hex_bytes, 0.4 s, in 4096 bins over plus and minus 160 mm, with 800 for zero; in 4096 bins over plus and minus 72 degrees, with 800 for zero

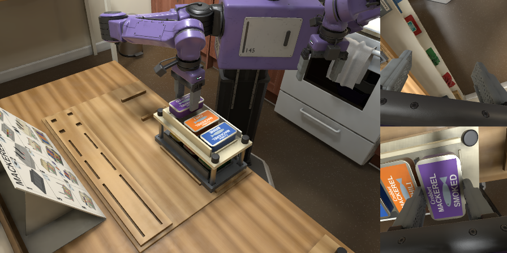R 13 575 759, 0 100 0, -64 0 77, 58. L 403 499 805, 0 100 0, 100 0 4, 94. Base. Camera 757, 3 67 74, 100 -4 0

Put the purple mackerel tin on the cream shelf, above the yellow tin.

7F98128FD8017F97FB70C800800800800800800000800800800
